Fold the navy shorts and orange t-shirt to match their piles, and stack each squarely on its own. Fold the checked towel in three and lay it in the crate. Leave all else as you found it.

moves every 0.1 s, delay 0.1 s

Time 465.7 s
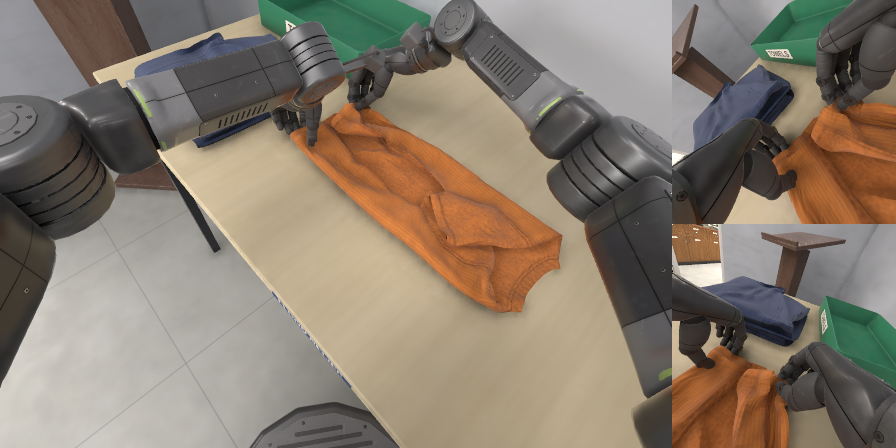C557 R514605392466592482434490574000t516547621i520559626m504554624r487551622l472553610e578566312 L489608375504600499540498409023t516468622i521433624m504428625r487429622l472427609e438555299 E491546

Lt499500501i500502500r500505500l500505500
Lt499505503i500500501m500502501r500505500l500505500
Lt499506503r500504500l500504500
Lt499506502i500500501
L500500498t499508502i500498501m500500501r500499500l500499500
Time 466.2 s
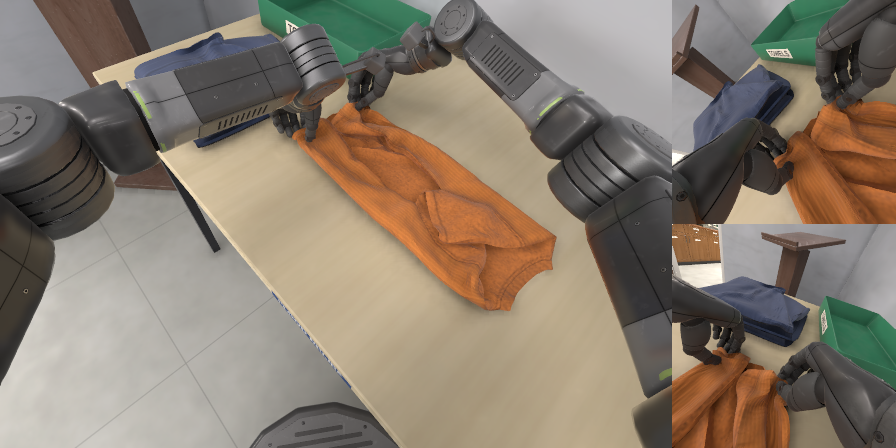C557 R514605392466592482434490574000t516547621i520559626m504554624r487551622l472553610e578566312 L489608374504600500540498409012t516462621i521437624m504434624r487436622l472435609e437555298 E491546

Lt499511503r500497500l500497500
R499499498 Lt499511503i500498501
L500501497t499506503i500501501m500502501r500501500l500501500
Lt500501501i500501500m500501500r500505500l500504500
L500502497t501491498i500506498m500503499l500505500
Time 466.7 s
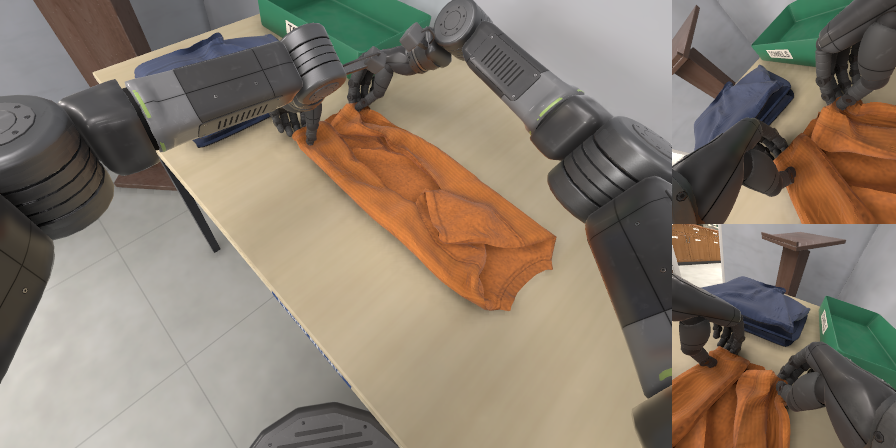C557 R514605392466592482434490574000t516547621i520559626m504554624r487551622l472553610e578566312 L489608374504600500540498409018t515468624i521435626m504434626r487435622l472433609e437555298 E491546

Lt501486496i500509497m500505498r500505500l500505500
Lt501490497i500506498m500504499
Lt500493498i500504499
Lt501491497i500506499m500503500
L500500498t501488496i499508498m500504499r500501500l500501500
Lt502481492i499512496m500506498r500502500
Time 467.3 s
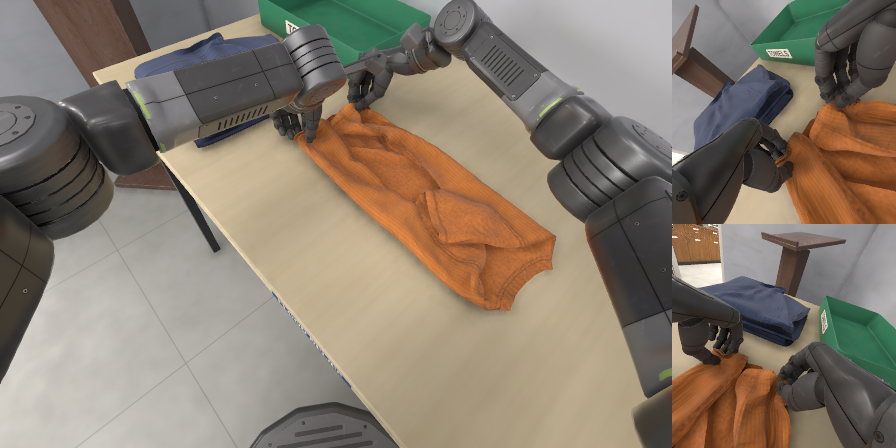C557 R514605392466592482434490574000t516547621i520559626m504554624r487551622l472553610e578566312 L490608374504600500540498409005t516460622i521440624m504439625r487441622l472439609e437555298 E491546

Ll500502500
Lt502481492i500513496m501506498r500502500
L500500498t502479490i500514495m501507497r500502500
Li499515495l501501500
L500501498t502478489i499516494m500508497r500502500l501502500
L500501497
hold
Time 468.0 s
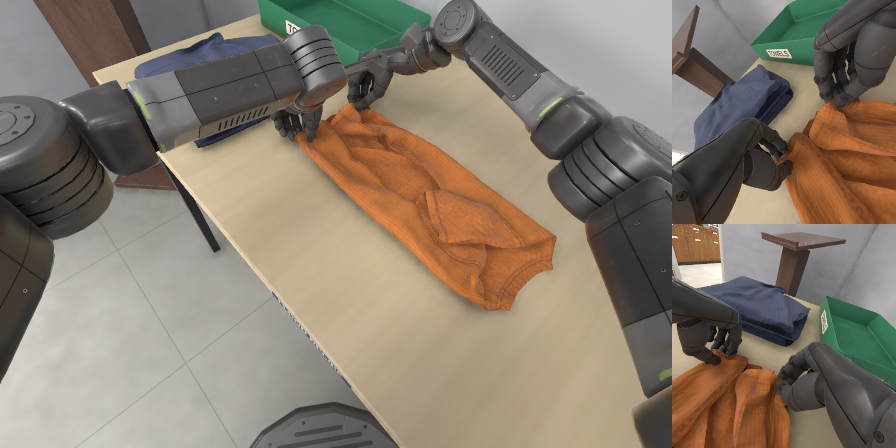C557 R514605392466592482434490574000t516547621i520559626m504554624r487551622l472553610e578566312 L490608373504600500540498409003t516458622i521440625m504440624r487444622l473442609e437555298 E491546

Lr500502499
Lt502478489
hold
Li499517494l500501500
hold
Lt502477489
Lm500508497
hold
R499498499 L500500498r501502500
R499494500 L500496498501500499500l500501500
R499488500 L499491497503500498500i497517493m501508497e493494499
R500481500 L498484496506500497500t502476489m501508497
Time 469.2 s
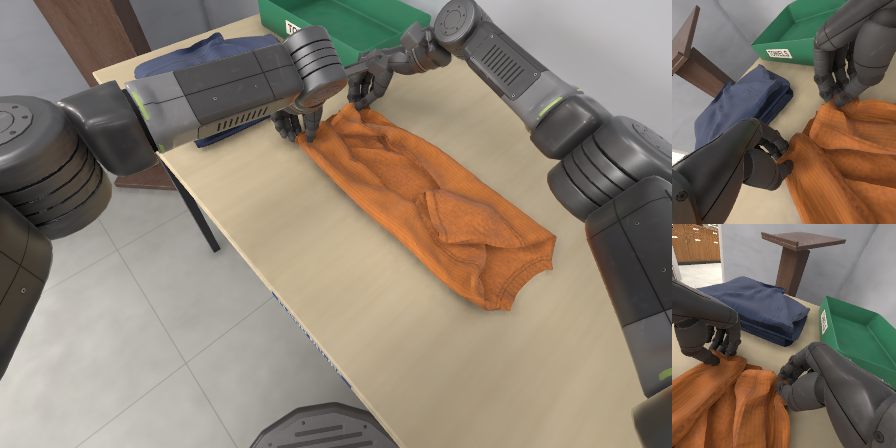C557 R514604392466592482434490574000t516547621i520559626m504554624r487551622l472553610e578566312 L490608373504600500540499409002t517458622i523440626m503441625r488445622l473444609e437555298 E491546

R501477499501501499500 L498478495507500496500i498518493
R503476496 L500475494506500496500
R504477494501501499500 L502476493505499496500t503476488m501509496
R506479493501502499500 L504476492505499496500i499519493r500502500l500501500
R506480493501502499500 L505477492505499497500
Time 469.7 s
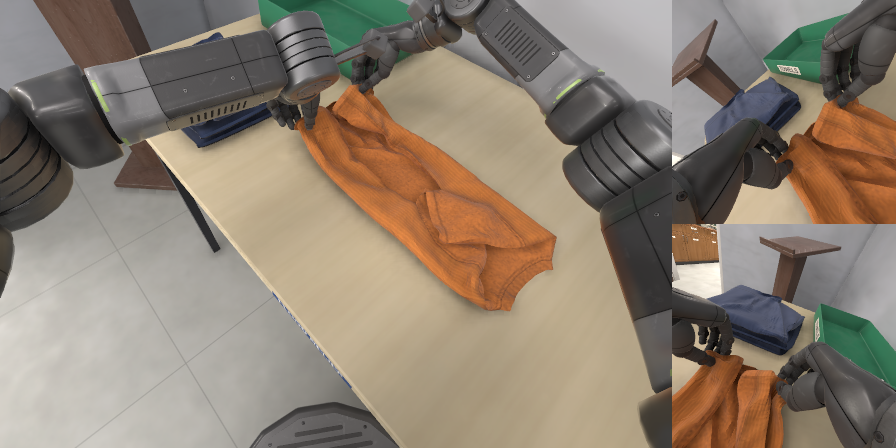C557 R516594391467593483435490575000t516547621i520559626m504554624r487551622l472553610e581561312 L490598371510599511541506409002t516457622i521440626m504441625r488446622l473445609e430550297 E491546

R506480492501501499500 L505477491504500497500
R506480491e510489497 L506477490503500498500e497489499
R507480491 L506478490502500499500e500487499
R507479491 L507479490
R508482490 L508479489
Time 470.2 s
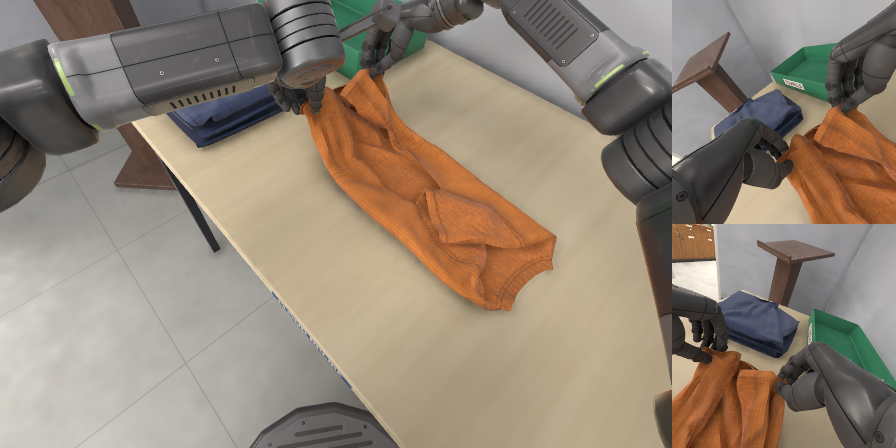C557 R520584388468593485436490576000t516547621i520559626m504554624r487551622l472553610e588556310 L494586367514597518542510410002t516457623i521440626m504441625r488447622l473446609e428545296 E491546

R508482489 L509479489
R508483489 L509480488
R509482488 L510481487
R508484489 L509484488
R507487490 L508485490
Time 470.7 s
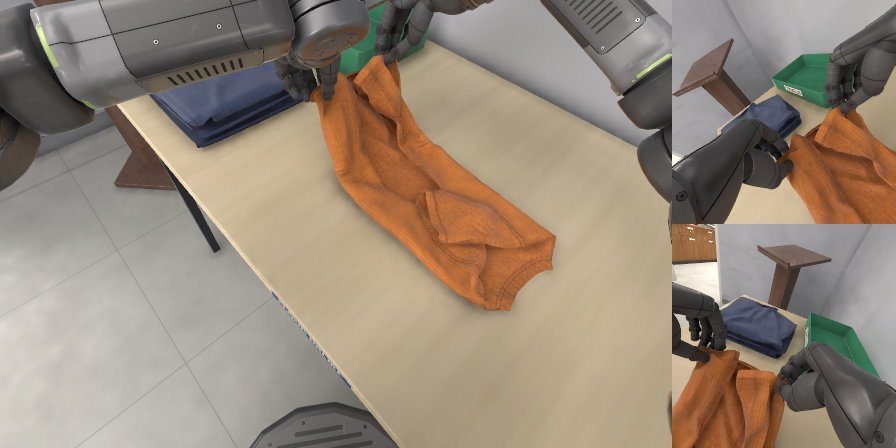C557 R524575383468593485436490576000t516547621i520559626m504554624r487551622l472553610e594553308 L499576362514597518542510410002t516457623i521440626m504441625r488447622l473446609e430540296 E491546

R505491492 L506489492
R503493494 L504493494
R501495497 L502496496
hold
R499499499
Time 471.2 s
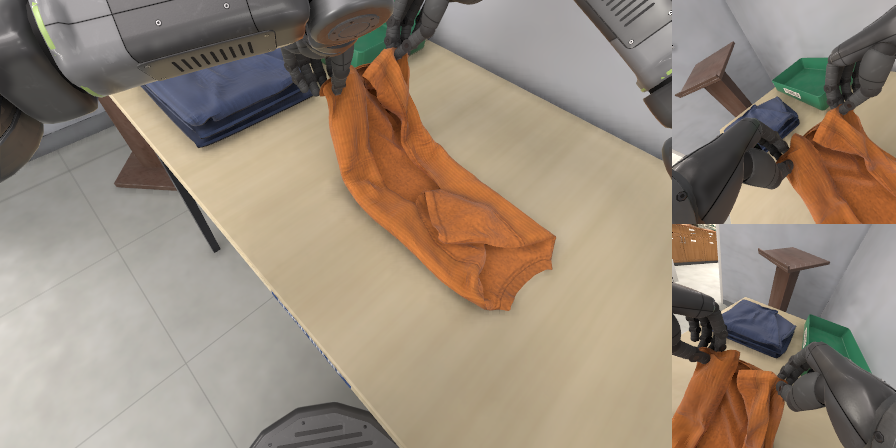C557 R527571380468593485436490576000t516547621i520559626m504554624r487551622l472553610e597552306 L502571358514597518542510410002t516457623i521440626m504441625r488447622l473446609e432537297 E491546

hold
hold
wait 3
B496498500
B486492499
B473483497
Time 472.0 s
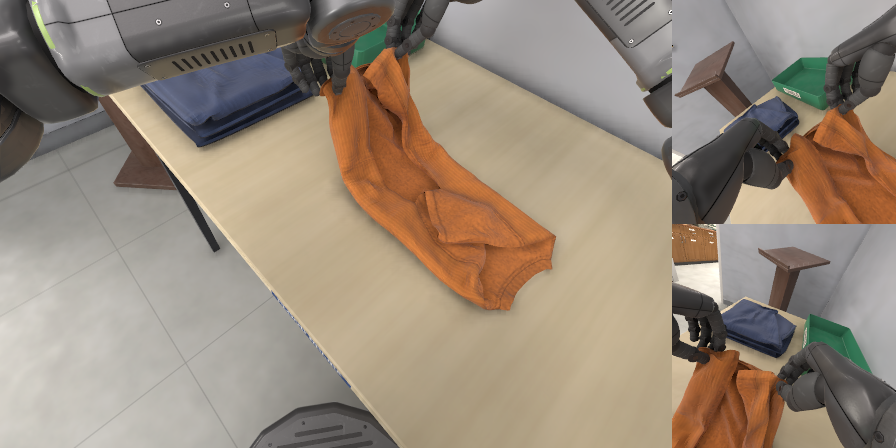C557 R527571380468593485436491576000t516547621i520559626m504554624r487551622l472553610e597552306 L502572358515597517542510410002t516457623i521440626m504441625r488447622l473446609e433537296 E491546

L502496495501500500500 B461476496
B454472495
B453472495
B461476496
B474484497
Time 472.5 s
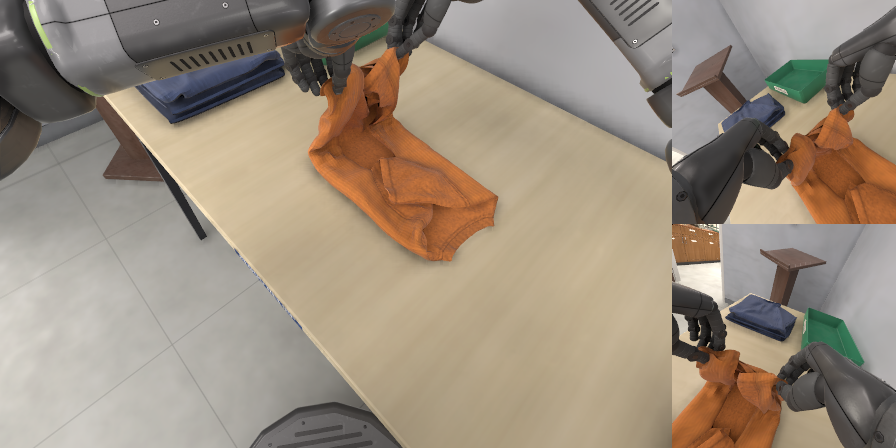C556 R527570380467593485436489576000t516547621i520559626m504554624r487551622l472553610e595552309 L502571358514597518542511410002t516457623i521440626m504441625r488447622l473446609e429537299 E491546

B488493499
hold
hold
hold
hold
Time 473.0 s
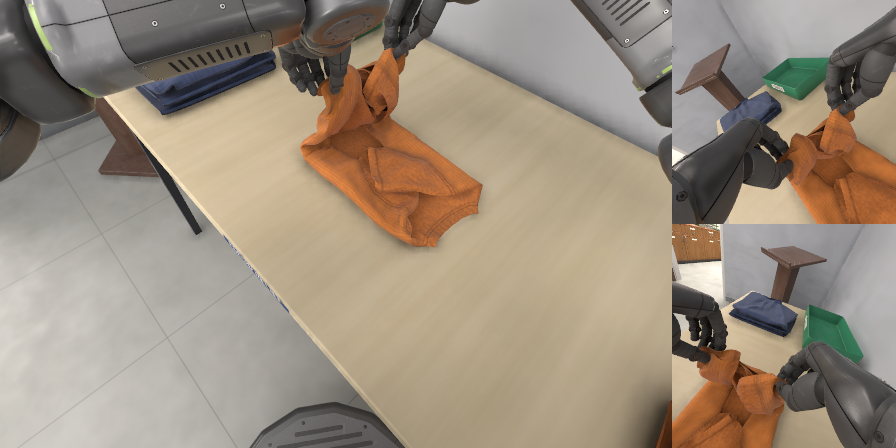C557 R527571380468593484436491576000t516547621i520559626m504554624r487551622l472553610e597552306 L501572359515597518542510410002t516457623i521440626m504441625r488447622l473446609e432538296 E491546

hold
R500498497
hold
hold
hold
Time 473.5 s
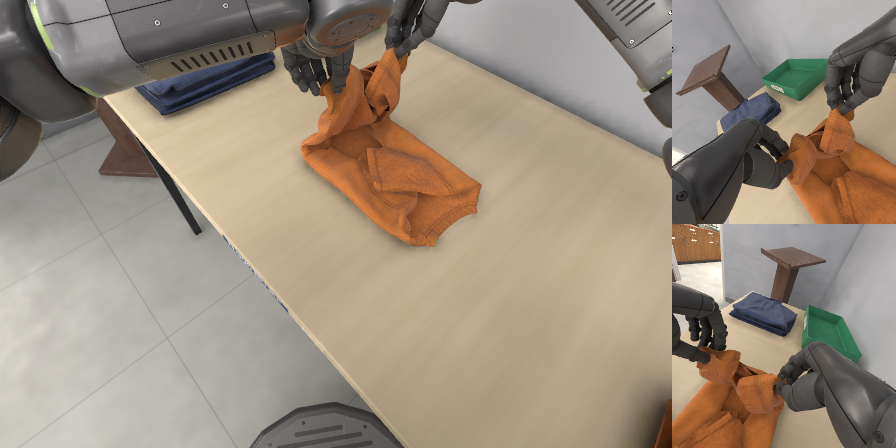C557 R527571380468593485436490576000t516547621i520559626m504554624r487551622l472553610e597552306 L502571358515597518542510410002t516457623i521440626m504441625r488447622l473446609e432538297 E491546

hold
hold
R503499494 L503499494
R506499489 L506499489500501500500
R511500484500501500500 L511500483500502499500
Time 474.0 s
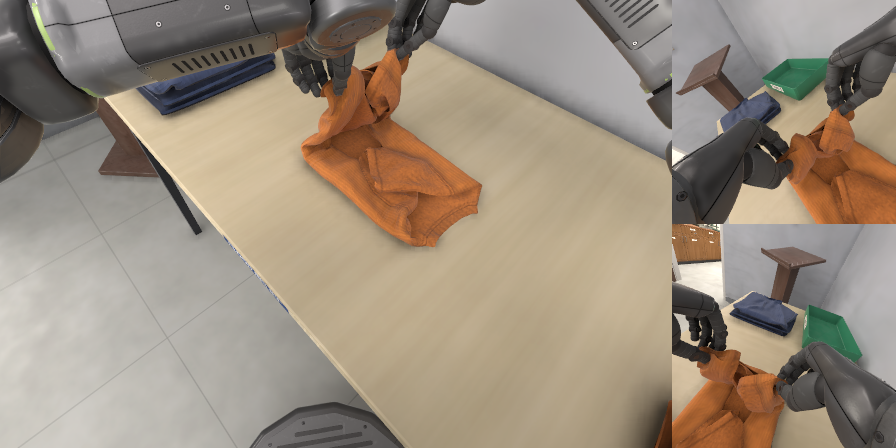C557 R528571379468593485436490576000t516547621i520559626m504554624r487551622l472553610e598552306 L503571357515597518542510410002t516457623i521440626m504441625r488447622l473446609e433537296 E491546

R514501480 L514501479501502499500
R515503478500501500500 L515502477501502499500
R515504478 L516503477500502499500
R516506479500501500500 L516505478500502499500
R516508480 L516507479500502499500e509500501
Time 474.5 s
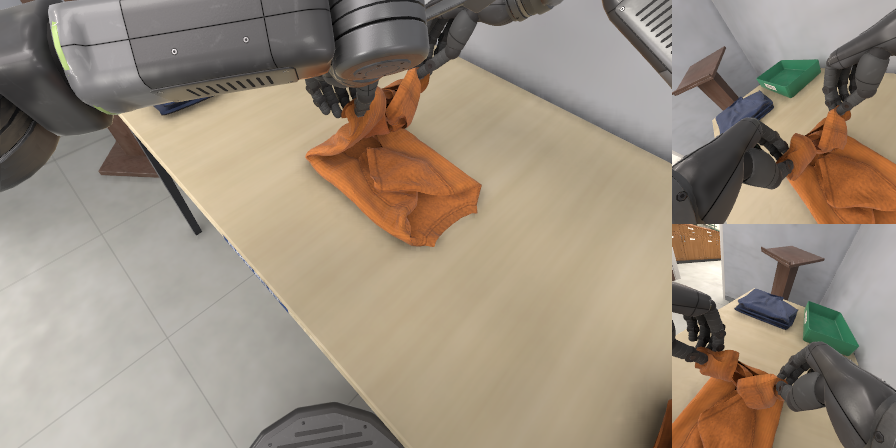C557 R536573369467593486437490577000t516547621i520559626m504554624r487551622l472553610e609555298 L511573347517597518539510408002t516457623i521440626m504442625r488447622l473446609e435538297 E491546

R515510481500501500500 L516509481e510500501
R515512482500501500500 L516511481500502500500e512505502
R514515483 L514514482e511508502
R513516484500501500500 L513516483500501499500e511503501
R512516484 L512517485500501499500e510503501
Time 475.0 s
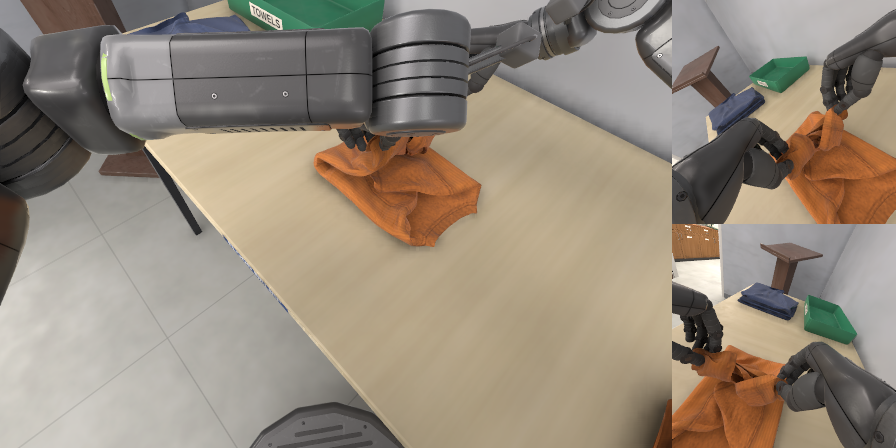C557 R544580360467593486439490578000t516547621i520559626m504554624r487551622l472553610e619557288 L519580338518597518536510407002t517457623i521440626m504442625r488447622l473446609e440541298 E491546

R512517485500501500500 L512518484e511508502
R511518486 L512519485500501499500e511511502
R511519486499501500500 L511520486e511511501
R510520487 L510520486
R509520488 L509520487
